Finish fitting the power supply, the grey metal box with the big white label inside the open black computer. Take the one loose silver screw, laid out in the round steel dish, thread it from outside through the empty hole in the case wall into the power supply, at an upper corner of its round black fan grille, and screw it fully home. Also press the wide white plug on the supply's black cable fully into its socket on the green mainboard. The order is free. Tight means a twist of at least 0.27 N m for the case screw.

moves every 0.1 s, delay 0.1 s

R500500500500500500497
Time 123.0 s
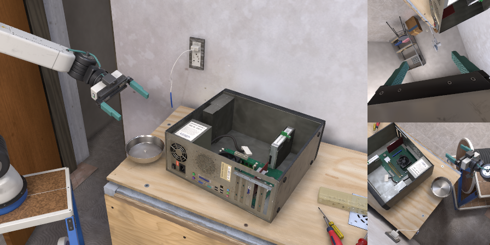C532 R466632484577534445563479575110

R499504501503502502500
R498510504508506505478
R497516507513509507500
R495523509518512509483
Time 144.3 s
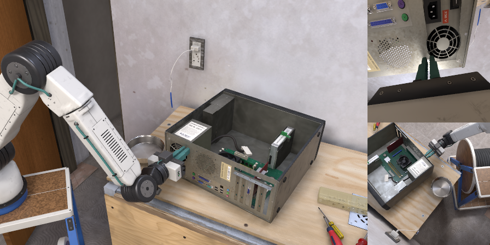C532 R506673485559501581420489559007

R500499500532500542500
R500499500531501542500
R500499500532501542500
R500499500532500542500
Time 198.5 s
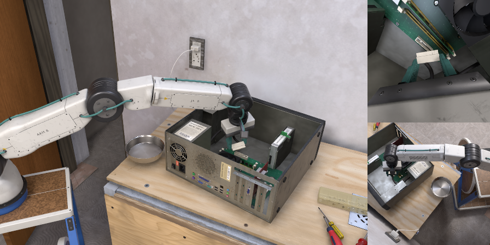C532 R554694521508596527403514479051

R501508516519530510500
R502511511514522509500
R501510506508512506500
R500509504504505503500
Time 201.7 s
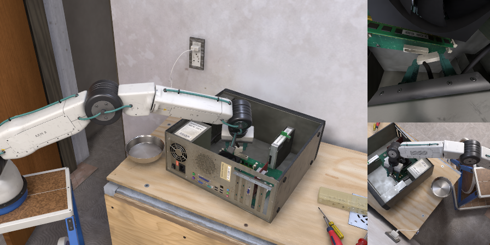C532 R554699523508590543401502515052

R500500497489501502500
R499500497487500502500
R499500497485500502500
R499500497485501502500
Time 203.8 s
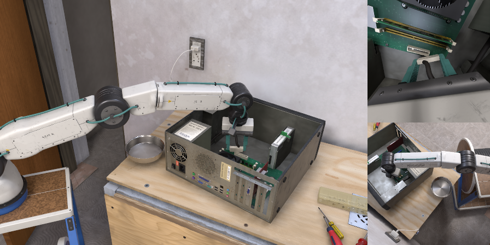C532 R554699521505600506401504513051

R499488493496469498500
R500490493496464498500
R500492492497462499500
R501495492497462499500
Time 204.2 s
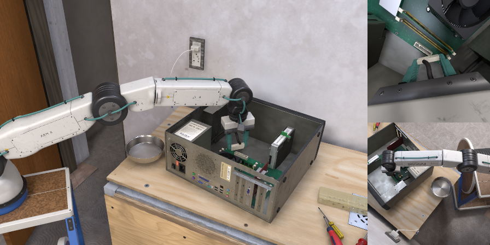C532 R554695519507600503405507471051

R501496492497462499500
R501497493497462500500
R501497493497462500500
R501498495498462499500
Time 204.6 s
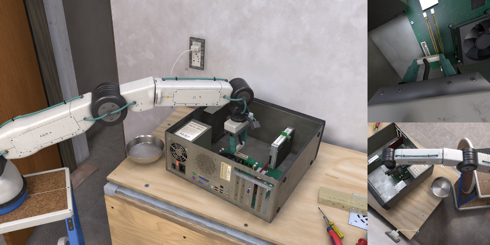C532 R555694516507600502437506423051

R502498496498462499500
R502499497498462498500
R502501498499462498500
R502500498500461497500
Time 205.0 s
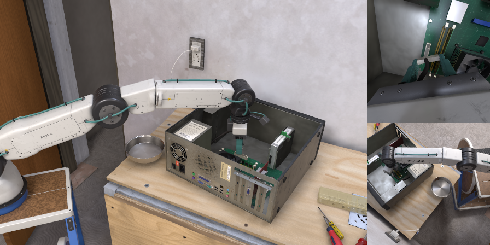C532 R556694514507600503490504401051

R503502499501461496500
R503502500501462495500
R504505501501462494500
R504506502501467494500
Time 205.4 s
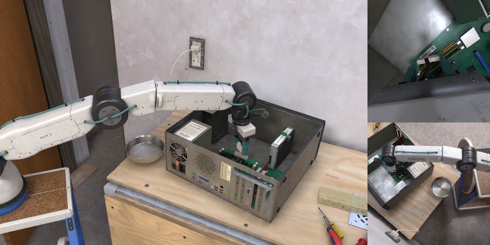C532 R556694513507599508546504411051

R502507501501474495500
R501506502502482496500
R501505501502489496500
R501504501501494497500
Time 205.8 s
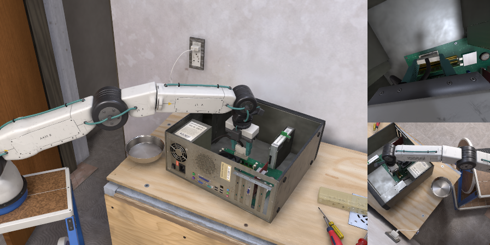C532 R557697514508599512577502436051

hold
hold
R501501501501499498500
hold
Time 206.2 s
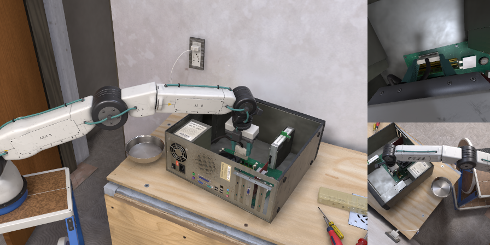C532 R557697514509599513580501439051

hold
R500501500
hold
R500500500502499498500
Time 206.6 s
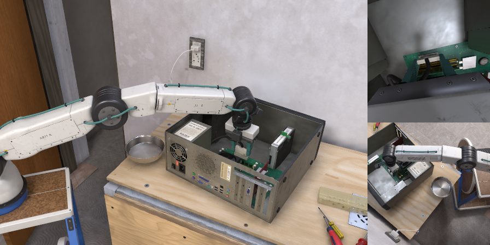C532 R558697514509599513580500440051

R501501501503497494500
R501501500504496490500
R500501500504495489500
R500502500503496491500
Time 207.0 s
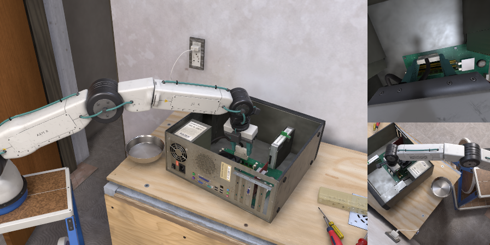C532 R558697514516597516582496443051

R500504501
R499505500502499497500
R498504499
hold
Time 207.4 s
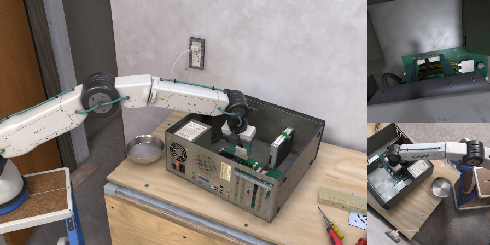C532 R558698514521596518583493445051

R498503500501499499500
R497503500501500500500
R498503500502500502500
R500503500504500504500
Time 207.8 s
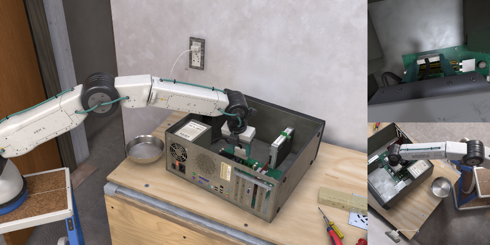C532 R557698514518597519583495444051

R500504500503502504500
R499503500501503502500
R500504501499502501500
R500504501497500502500
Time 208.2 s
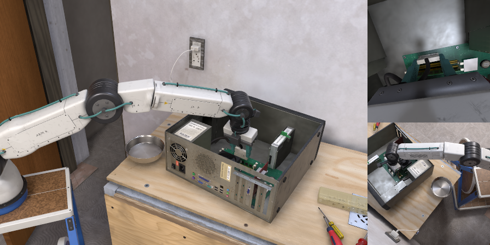C532 R557699514514597519581500442051

R501505501497498502500
R501505501498498500500
hold
hold
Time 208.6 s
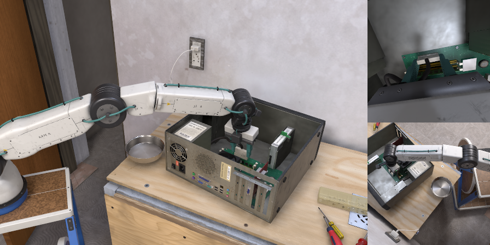C532 R558699514511598514582499443051

R500505501
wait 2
R500503501501500498500
R499501501501499496500
R498501501501499496500
hold
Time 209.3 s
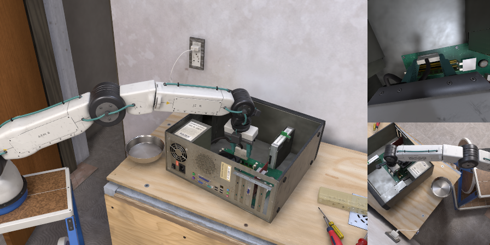C532 R557699514513598514582497443051

R499503501502500499500
R499503501503500501500
R500503500502499502500
R501503500501499501500
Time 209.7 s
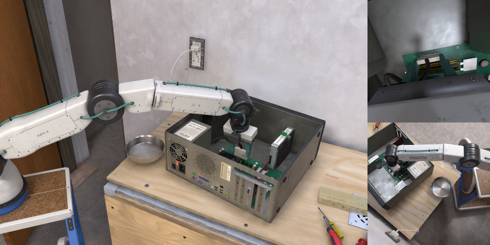C532 R557699514511598515582500443051

R500505500
R500506501
hold
hold
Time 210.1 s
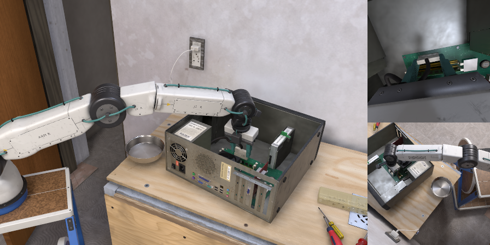C532 R557699514510598515582500443051

hold
hold
R500505500
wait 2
R500507501500499498500
R500509501
R500511501
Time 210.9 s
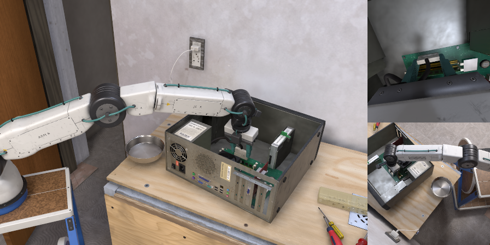C532 R557699514511598515582499442051

R500513501501499500500
R500514501
R500516501
hold
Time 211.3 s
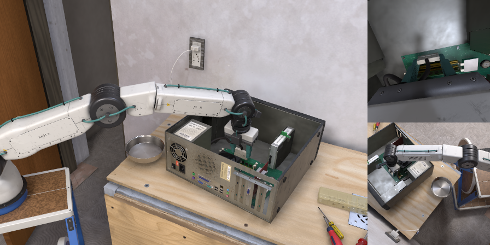C532 R558700514511598515581500442051

hold
hold
R500515502
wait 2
R500516501502498501500
R501517501503498502500
R500517502500499499500
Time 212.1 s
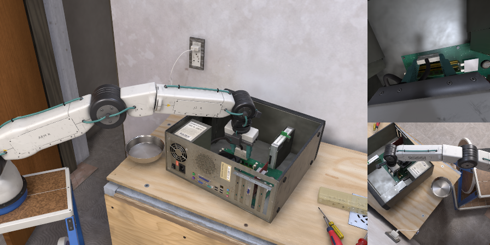C532 R558700514510598516582501442051

R500518502497499496500
R500518502500498499500
R500518501504499504500
R500518501503499502500
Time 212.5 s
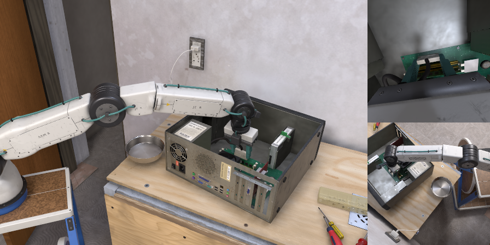C532 R558701514510598516582501442051

R500517501500499499500
hold
hold
R500516501
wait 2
R500511501500499499500
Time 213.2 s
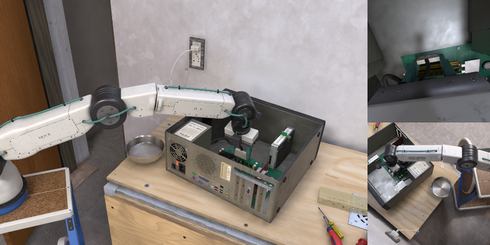C532 R558701514510598516582501442051

R500507500
R500503500
R500502500500499498510
R500501500500499498506
hold
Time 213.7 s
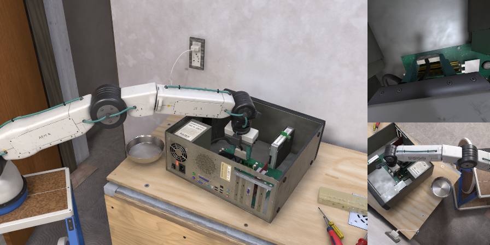C532 R558701514511598515582500442051

hold
hold
hold
hold
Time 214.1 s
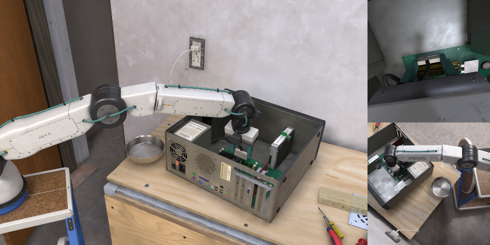C532 R558700515511598515582500442056

R499502499
R499501499
R499501499
R499502498500499499460
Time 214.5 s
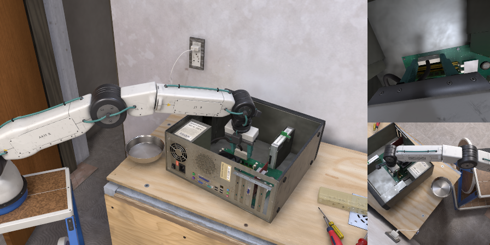C532 R558700515511598515582500443056

R499502498500499499460
R499502498500499499460
R499502498500500499460
R499502498500500499490
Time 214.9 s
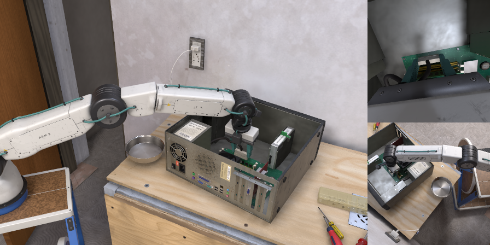C532 R558700515511598515582499443051

R499502498500500499490
R499502498500500499490
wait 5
R499504499
R500506500
R500510501
R501513501500500500500
R501515501501500501500
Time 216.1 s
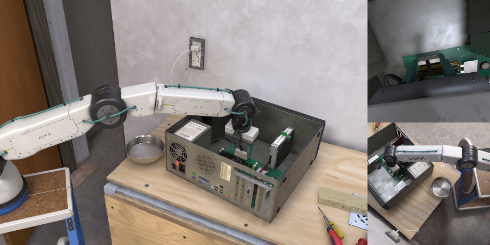C532 R558700515511598515582499443051

R501518501502500502500
R501518501500500499500
R500519502498499496500
hold
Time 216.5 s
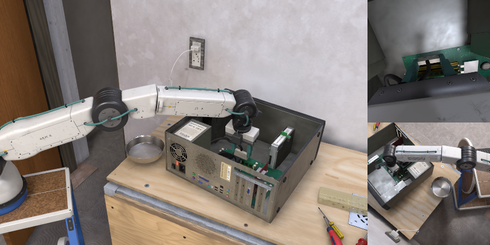C532 R558700515510598515582500443051

R501519501501499500500
hold
hold
hold
